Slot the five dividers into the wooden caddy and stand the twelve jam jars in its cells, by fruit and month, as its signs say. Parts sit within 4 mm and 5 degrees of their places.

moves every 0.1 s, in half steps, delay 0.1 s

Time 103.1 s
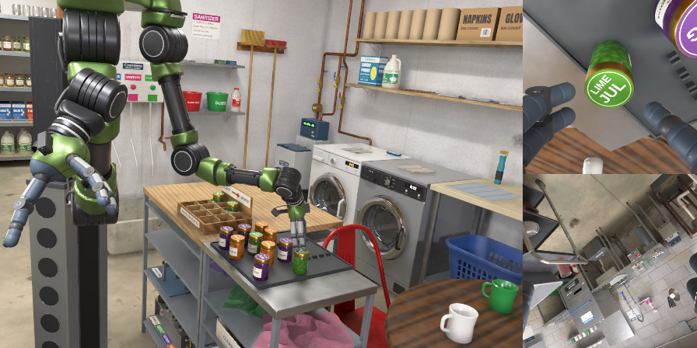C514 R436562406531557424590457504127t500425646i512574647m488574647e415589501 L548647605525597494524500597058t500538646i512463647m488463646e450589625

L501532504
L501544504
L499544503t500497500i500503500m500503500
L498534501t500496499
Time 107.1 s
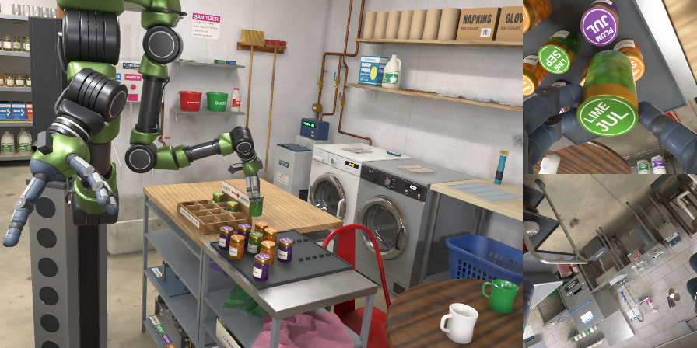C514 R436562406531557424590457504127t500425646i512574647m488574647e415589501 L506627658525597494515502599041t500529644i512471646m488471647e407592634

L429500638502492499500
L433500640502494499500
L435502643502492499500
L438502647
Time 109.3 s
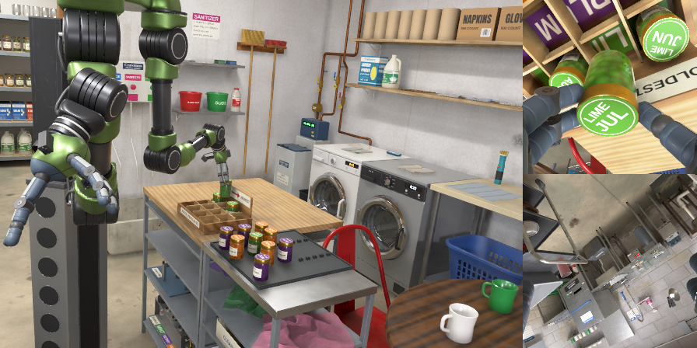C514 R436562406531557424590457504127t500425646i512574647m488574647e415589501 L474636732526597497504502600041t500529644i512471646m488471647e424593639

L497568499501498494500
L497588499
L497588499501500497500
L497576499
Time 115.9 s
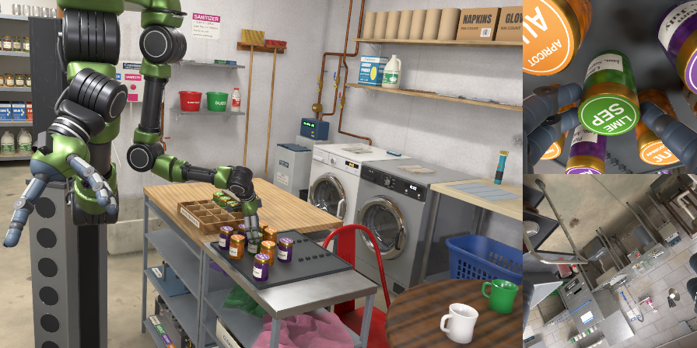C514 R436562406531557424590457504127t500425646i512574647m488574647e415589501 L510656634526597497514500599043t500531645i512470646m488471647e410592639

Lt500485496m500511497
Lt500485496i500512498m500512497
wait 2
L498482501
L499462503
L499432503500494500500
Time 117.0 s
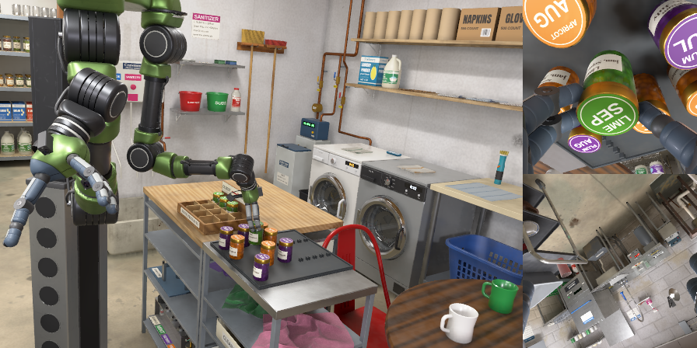C514 R436562406531557424590457504127t500425646i512574647m488574647e415589501 L509643635526596498508500600042t500529645i512470647m488471647e410592639

L476410586497456499500
L471444607498452501500
L469470618500452500500
L468488621500452500500
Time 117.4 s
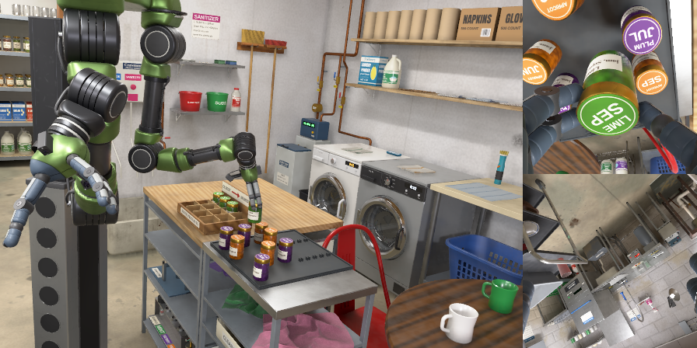C514 R436562406531557424590457504127t500425646i512574647m488574647e415589501 L507628646527596503485501599042t500529645i512470647m488471647e411593637

L468496621500452500500
L468500621500450500500
L467500622500450500500
L466500625500450500500
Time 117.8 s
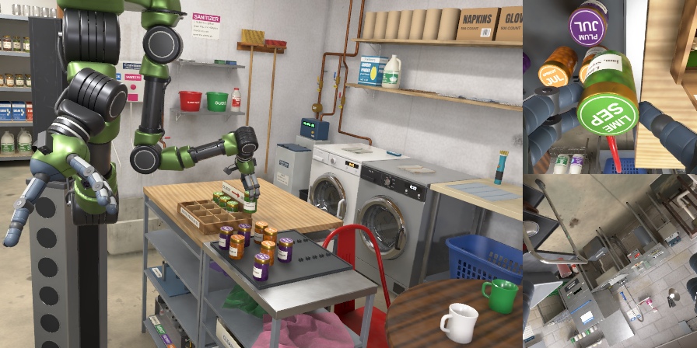C514 R436562406531557424590457504127t500425646i512574647m488574647e415589501 L502627665525596509459502591042t500529645i512470647m488471647e412593634

L465500630500452500500
L465504633500454500500
L465514630500456500500
L470528612500462500500
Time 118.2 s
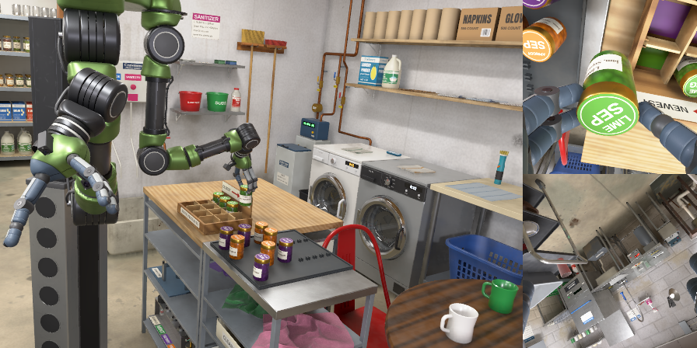C514 R436562406531557424590457504127t500425646i512574647m488574647e415589501 L496627686522597515437503577042t500529645i512470647m488471647e417593634

L476542586500470500500
L486544553501480502500
L492538527503488501500
L495522511
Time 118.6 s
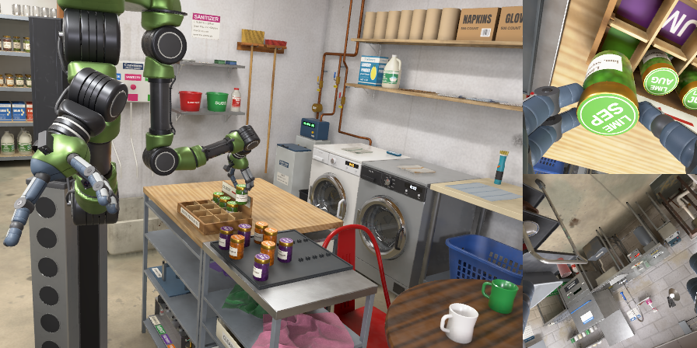C514 R436562406531557424590457504127t500425646i512574647m488574647e415589501 L492632701519597518423503564042t500529645i512470647m488471647e423593636

L497510502502496499500
hold
hold
hold
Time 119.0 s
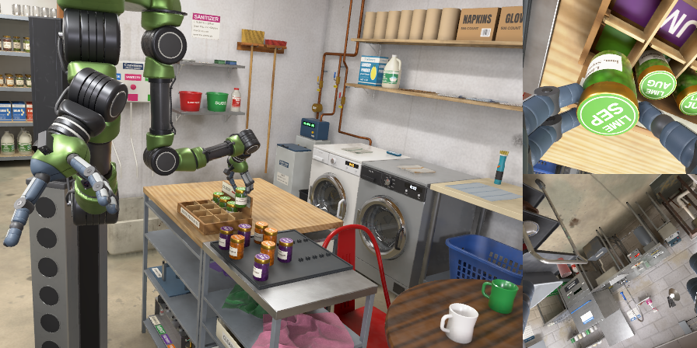C514 R436562406531557424590457504127t500425646i512574647m488574647e415589501 L492635702518596519421502562042t500529645i512470647m488471647e423593636

L498490501500506500500
L498478501500512500500
L498466501500522500500
L498458501500528500500
L498452501500536500500
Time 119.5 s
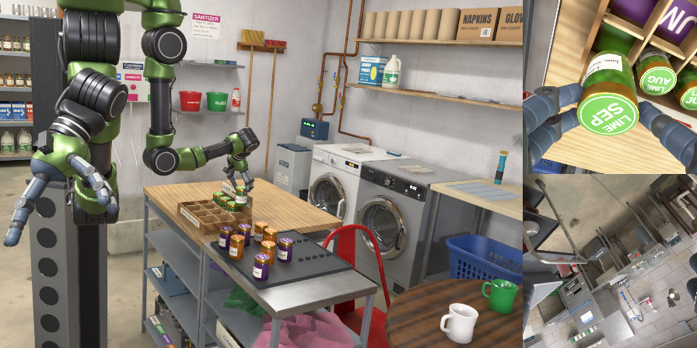C514 R436562406531557424590457504127t500425646i512574647m488574647e415589501 L492633702519596518425502566042t500529645i512470647m488471647e423593636

L498450501501542502500
L497450502501544502500
L497454502501546502500
L498470504500544500500
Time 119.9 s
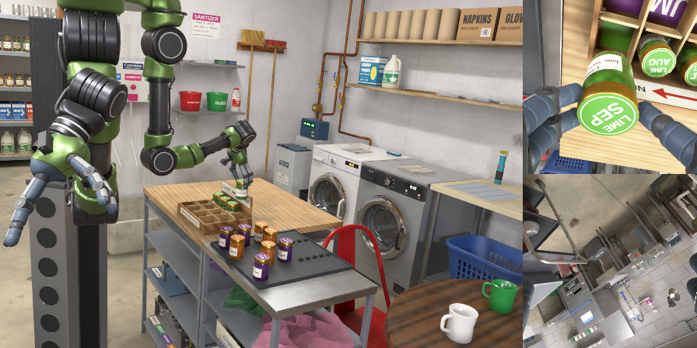C514 R436562406531557424590457504127t500425646i512574647m488574647e415589501 L492626702522597514440502580042t500529645i512470647m488471647e421593635

L498490504500546500500
L498514504500546500500
L498530504500546500500
L497542502501544502500
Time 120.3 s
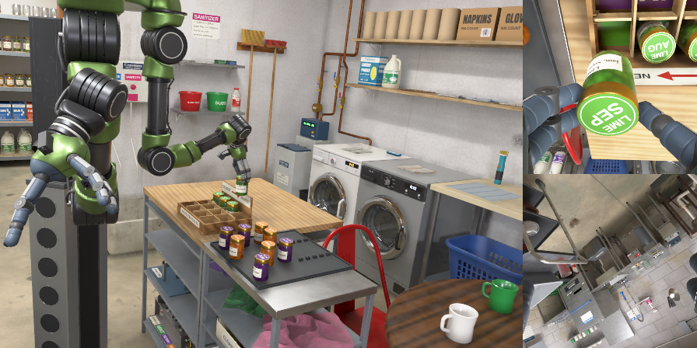C514 R436562406531557424590457504127t500425646i512574647m488574647e415589501 L492623702524597508463502593042t500529645i512470647m488471647e419593633

L497548502503544501500
L497546502502540499500
L497544502500534500500
L498532501500524500500
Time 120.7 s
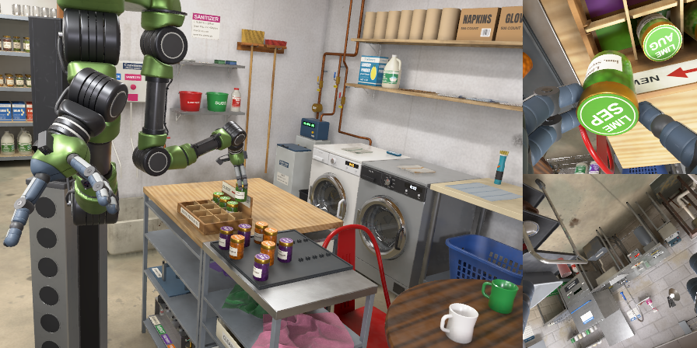C514 R436562406531557424590457504127t500425646i512574647m488574647e415589501 L492630703524597503486501599042t500529645i512470647m488471647e416593630

L498524501500516500500
hold
hold
hold
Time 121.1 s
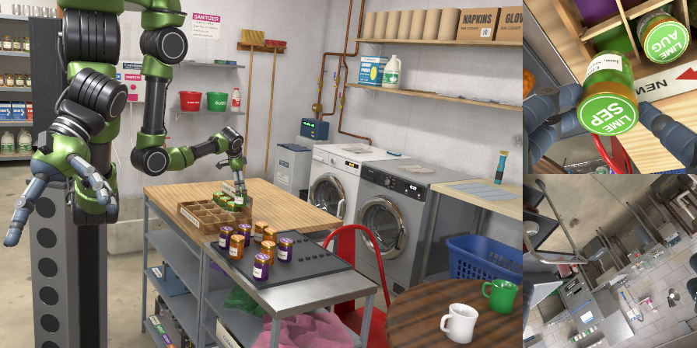C514 R436562406531557424590457504127t500425646i512574647m488574647e415589501 L492635703524597500498501600042t500529645i512470647m488471647e415593629

hold
L497526502
L497556502
L497584502
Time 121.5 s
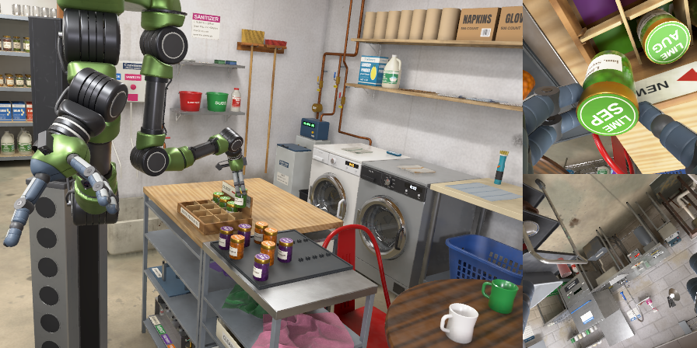C514 R436562406531557424590457504127t500425646i512574647m488574647e415589501 L492637703524597500498501600042t500529645i512470647m488471647e415593629

L498594501
L497584499
L497566499
L496544501
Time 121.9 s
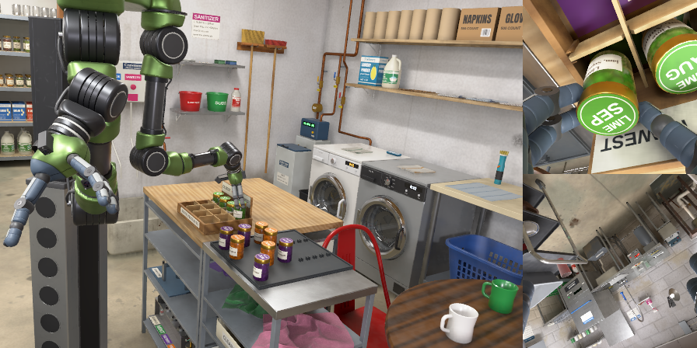C514 R436562406531557424590457504127t500425646i512574647m488574647e415589501 L492651703524597499498501600042t500529645i512470647m488471647e415593628

L498526501
L498514501
L498506501t500489498i500509498m500509498
Lt500496499i500503499m500503499
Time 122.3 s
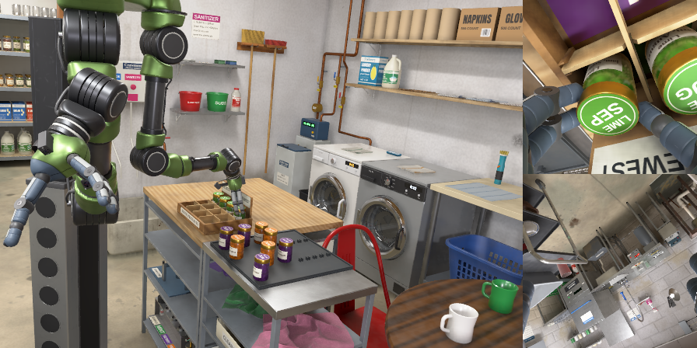C514 R436562406531557424590457504127t500425646i512574647m488574647e415589501 L492656703524597500498501600042t500529645i512470647m488471647e415593629

Lt500501500i500499500m500499500
Lt500502500i500498500m500498500
L498502501500502500500t500503500i500497500m500497500
Lt500503500
Li500498500m500498500
L498500501500500500500t500502500m500498500
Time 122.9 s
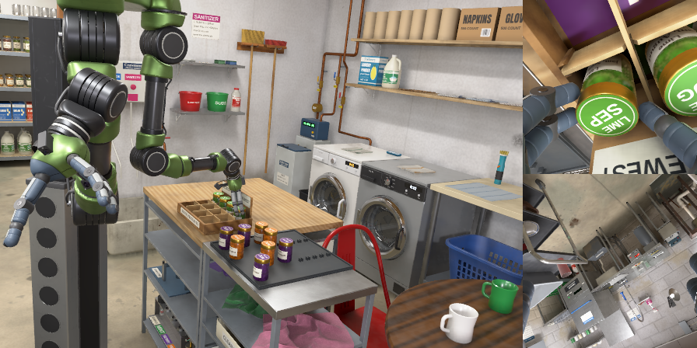C514 R436562406531557424590457504127t500425646i512574647m488574647e415589501 L492656703524597500499501600050t500533645i512466647m488467647e415593629

hold
Lm500499500
Lt500501501
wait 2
L498482501
L499464498t500503500i500497500m500497500
L503440483500504500500
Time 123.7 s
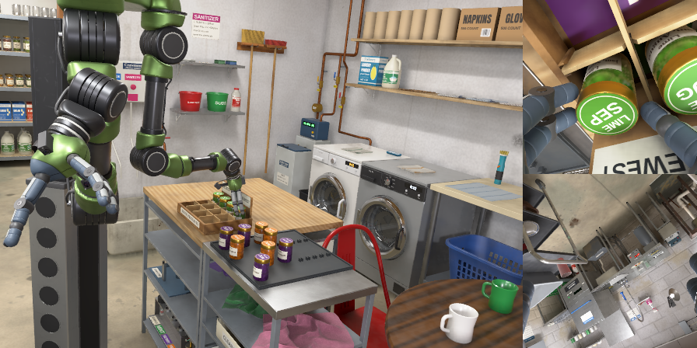C514 R436562406531557424590457504127t500425646i512574647m488574647e415589501 L492655703524597500499501600052t500535646i512466647m488466647e415593629

L506428462501508502500
L513432426501514504500
L519448397502518506500
L524470375502520506500
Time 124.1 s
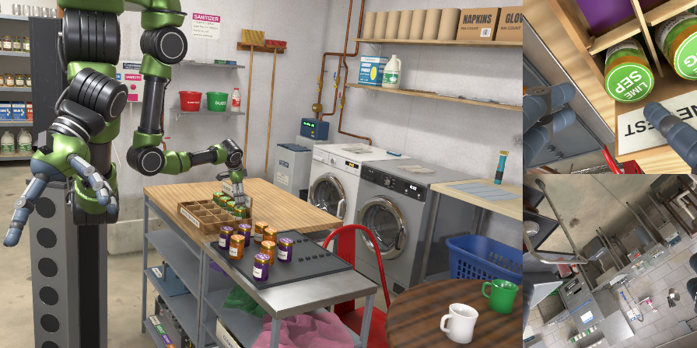C514 R436562406530557424590457504127t500425646i512574647m488574647e415589501 L494645696523597499503500600057t500538646i512463647m488463647e412592627

L526484364503522508500
L526494361503524508500
L526498361503528508500
L526500361501528509500
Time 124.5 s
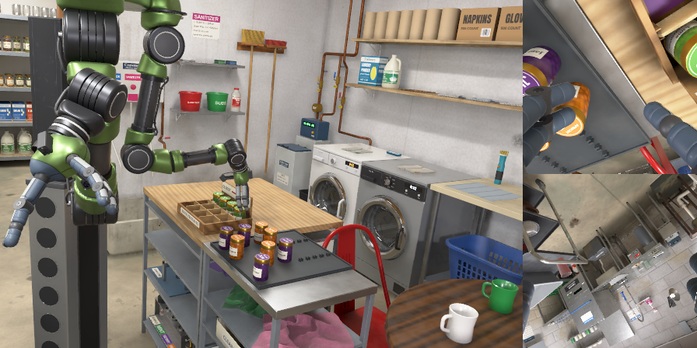C514 R436562406530557424590457504127t500425646i512574647m488574647e415589501 L498642674519598499515498599058t500538646i512463647m488463647e405591629

L528500360501530509500
L528500360501530509500
L528500360501530509500
L527502358501530509500
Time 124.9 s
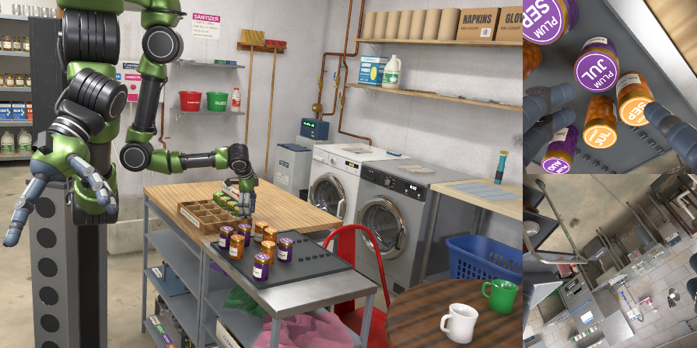C514 R436562406530557424590457504127t500425646i512574647m488574647e415589501 L503642652513599498531497595058t500538646i512463647m488463647e403591635

L529502357501530509500
L527502358502530511500
L528502360502528511500
L528502360501528509500
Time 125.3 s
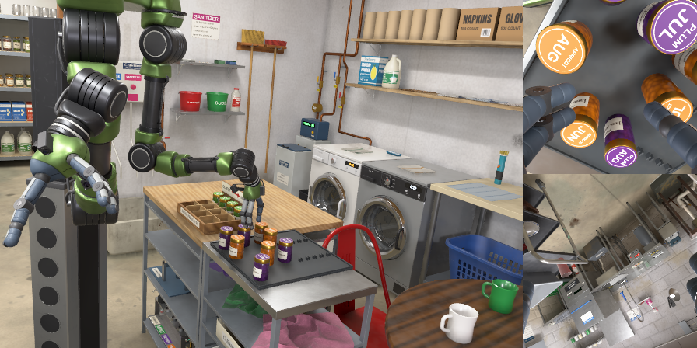C514 R436562406530557424590457504127t500425646i512574647m488574647e415589501 L507642629508600499546497589058t500538646i512463647m488463647e411593639

L528504360501526509500
L527506358500524507500
L526510361500522507500
L523512378500520507500
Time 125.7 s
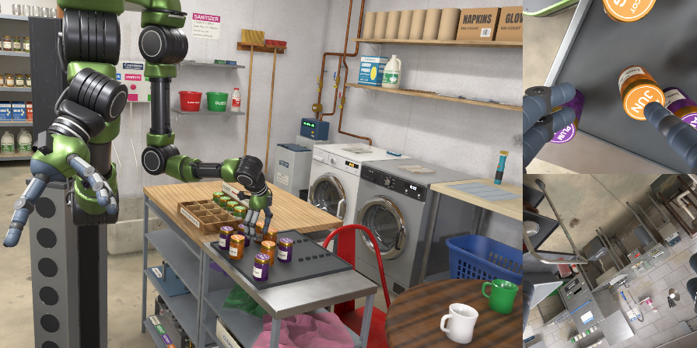C514 R436562406530557424590457504127t500425646i512574647m488574647e415589501 L512643606503600500558498581058t500538646i512463647m488463647e423593635

L518516398501516504500
L512516429499510503500
L507516457499506503500
L504512481
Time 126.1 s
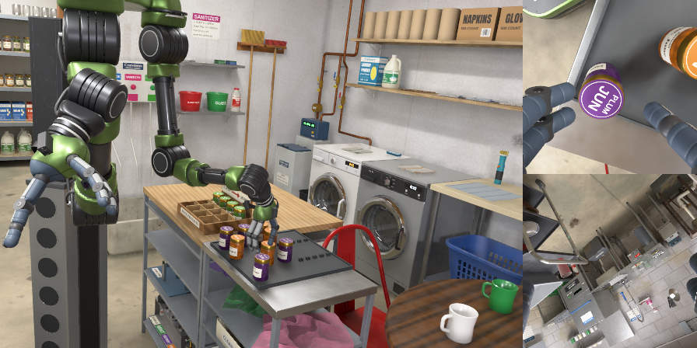C514 R436563406531557424590457504127t500425646i512574647m488574647e415589501 L515646590500600500565499576058t500538646i512463647m488463647e433592628

hold
hold
L498500501
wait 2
L499516503
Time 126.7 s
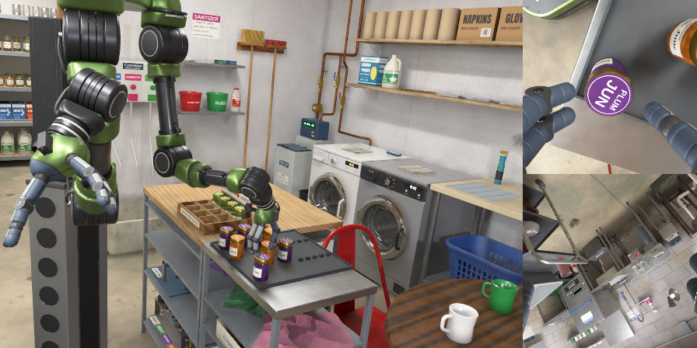C514 R436562406531557424590457504127t500425646i512574647m488574647e415589501 L516647588500600500566500575058t500538646i512463647m488463647e435592627

L501532504499500498500
L501544504
L499542503t500497500i500503500m500503500
L497534502t500496500
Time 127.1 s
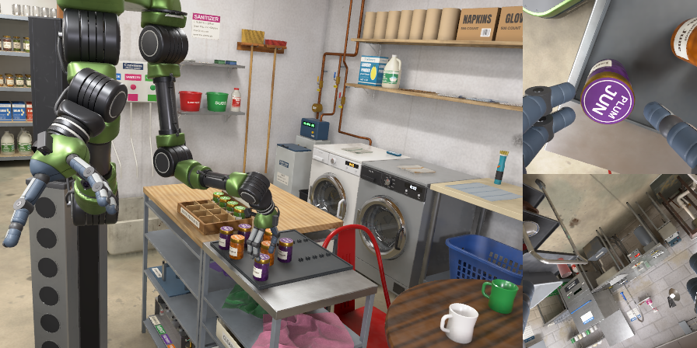C514 R436562406531557424590457504127t500425646i512574647m488574647e415589501 L516652588500600500566500575057t500538646i512463647m488463647e435592627

L497522502t500498500
L497512502t500495499i500504500m500504500
Lt500500499i500501500m500501500
L499502503t500501500
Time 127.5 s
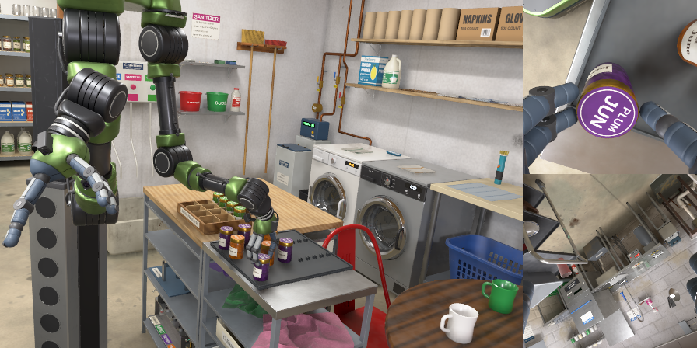C514 R436562406531557424590457504127t500425646i512574647m488574647e415589501 L516656588500600500566500575050t500534645i512467647m488467647e435592627

Lt500496500i500504500m500504500
Lt500496501i500505500m500505500
Lt500495500i500505500m500505500
Lt500499500i500501500m500501500
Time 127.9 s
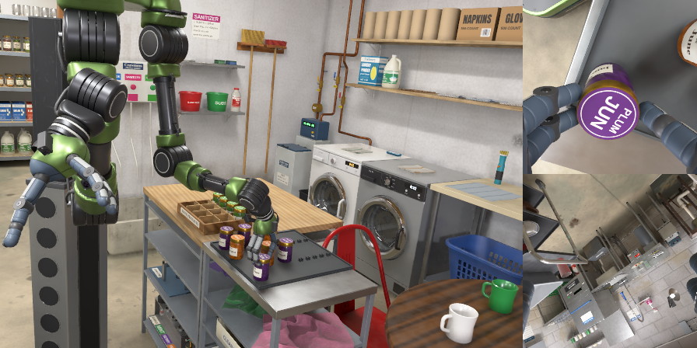C514 R436562406531557424590457504127t500425646i512574647m488574647e415589501 L516656589500600500566500575045t500531646i512469647m488469647e435592627

Lt500494498i500504499m500504499
Lt500488497i500509498m500509498
Lt500484496i500512497m500512497
hold
Lt500485496i500513497m500513497
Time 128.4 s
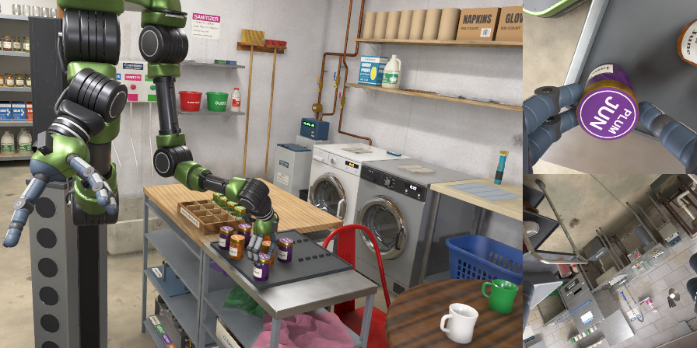C514 R436562406531557424590457504127t500425646i512574647m488574647e415589501 L516656589500600500566500575042t500530645i512470647m488470646e435592627

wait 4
L498496504
hold
hold
hold
L498480501
L498460504
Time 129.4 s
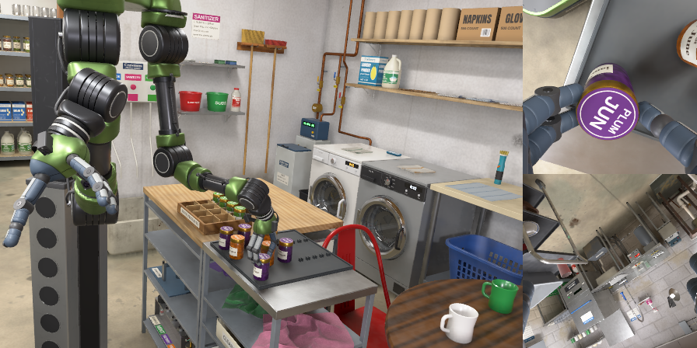C514 R436562406531557424590457504127t500425646i512574647m488574647e415589501 L516656589500600500566500575042t500529645i512470646m488471646e435592627

L497428507500498500500
L493404514500494500500
L484388537500490500500
L472390562500488500500
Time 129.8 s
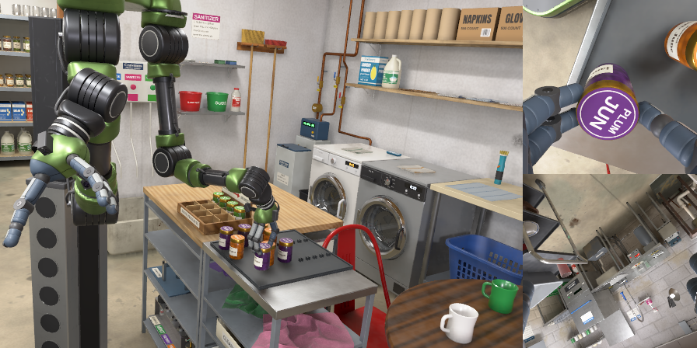C514 R436562406531557424590457504127t500425646i512574647m488574647e415589501 L516645590500600500564500577042t500529645i512470646m488471646e434592627

L459410596498486501500
L449438617498484501500
L443464633500482500500
L439484638500480500500
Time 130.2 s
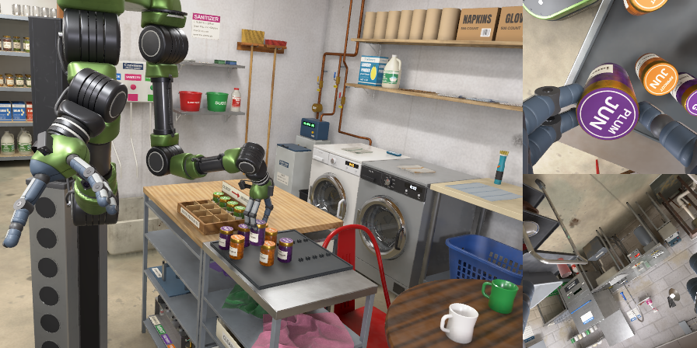C514 R436562406531557424590457504127t500425646i512574647m488574647e415589501 L509631604500600499558501581042t500529645i512470646m488471646e428593633

L440494640501480502500
L440498640501480502500
L439498638501480502500
L438498639500478500500
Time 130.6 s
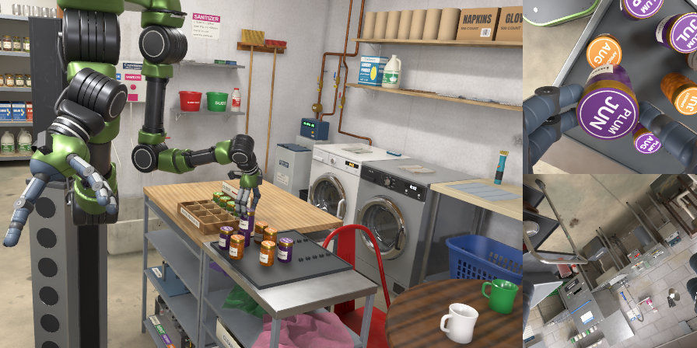C514 R436562406531557424590457504127t500425646i512574647m488574647e415589501 L500630626500600498549502587042t500529645i512470646m488471646e414593639

L438498639500478500500
L439500641502476499500
L439500641502476499500
L440500640502476499500
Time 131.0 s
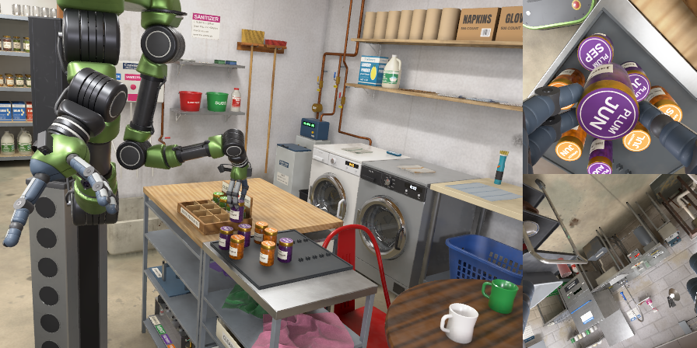C514 R436562406531557424590457504127t500425646i512574647m488574647e415589501 L490630648500600498538502593042t500529645i512470646m488471646e400591638

L440498640501476502500
L440500640501478502500
L440500643503478501500
L440500643502478499500
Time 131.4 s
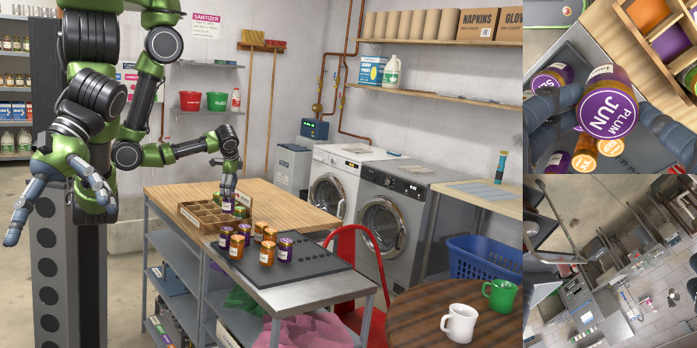C514 R436562406531557424590457504127t500425646i512574647m488574647e415589501 L481630670500600497525503597042t500529645i512470646m488471646e396589628

L440500643502478499500
L440502643501478502500
L440502643501478502500
L439504645501480502500
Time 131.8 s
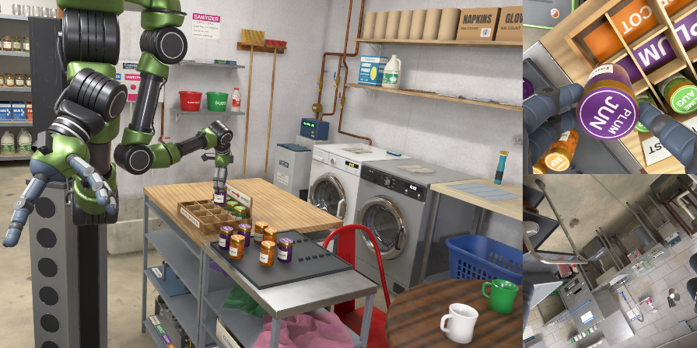C514 R436562406531557424590457504127t500425646i512574647m488574647e415589501 L471630692500600497513503599042t500529645i512470646m488471646e404590620

L439504645503480501500
L438504644503482501500
L438506644503482501500
L440508640500484500500
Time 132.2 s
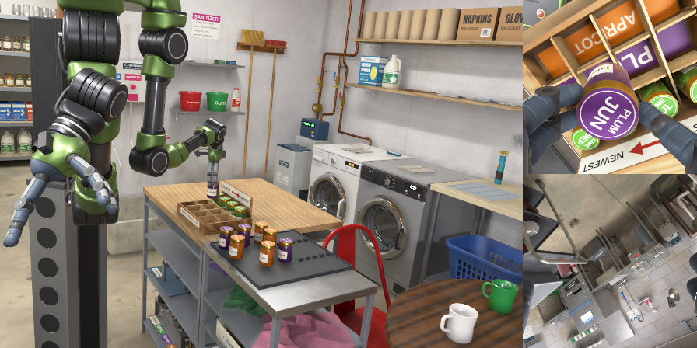C514 R436562406531557424590457504127t500425646i512574647m488574647e415589501 L462631714500600497503503600042t500529645i512470646m488471646e416593625

L446512626500486500500
L455514608501490502500
L467516576501492502500
L478514549
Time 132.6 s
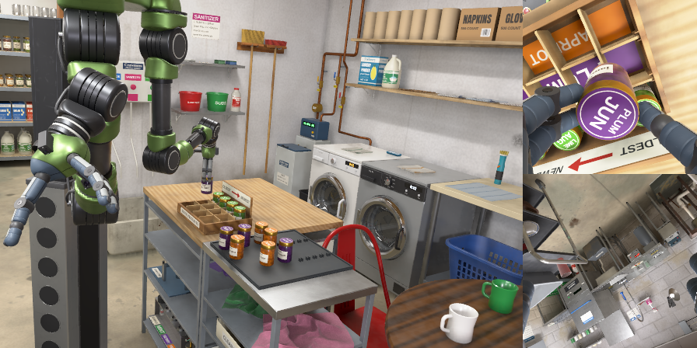C514 R436562406531557424590457504127t500425646i512574647m488574647e415589501 L453634733500600497495503600042t500529645i512470646m488471646e423593637

L488508525
hold
L498500504
hold
